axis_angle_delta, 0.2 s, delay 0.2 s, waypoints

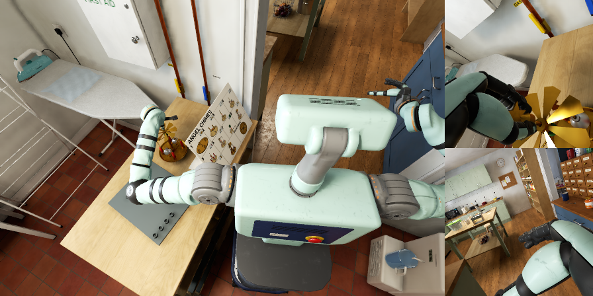R 436 -323 1301, 71 60 -37, 65 -76 3, 81, tips 13 -10 103, 18 89 104, 3 90 105. L 383 549 1082, 0 0 -100, -85 -53 -1, 10, tips 13 -27 104, 20 -48 105, 6 -49 105. Base. Camera -234 143 1871, 54 11 -83, 11 -99 -6

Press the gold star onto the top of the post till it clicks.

right position: 0.0 0.0 0.0; rotation: -0.74 -0.66 0.13 0.1
left position: -0.1 0.0 -1.3; gripper: 0.0; thumb: 0.0 -0.6 -0.2; index: -0.1 0.1 0.0; middle: 0.0 0.4 -0.2
base: 0.0 0.0 0.0
